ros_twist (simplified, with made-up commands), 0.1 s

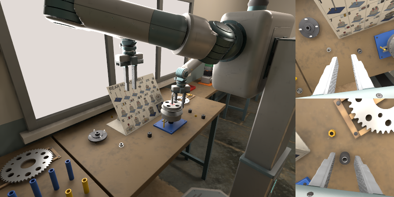R 490 -139 30, 0 1 -100, -50 -87 -1, 45. L 439 319 298, 0 0 -100, -1 -100 0, 32. Base. Camera -228 752 579, 71 -58 -40, -63 -78 1

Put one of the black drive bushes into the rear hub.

right_twist: {linear: {x: -0.002, y: -0.004, z: 0.001}, angular: {x: 0.00, y: 0.00, z: 0.00}}
right_gripper: {position: 0.005}
left_twist: {linear: {x: 0.000, y: 0.000, z: 0.000}, angular: {x: 0.00, y: 0.00, z: 0.00}}
left_gripper: {position: 0.032}
cmd_vel: {linear: {x: 0.000, y: 0.000}, angular: {z: 0.00}}
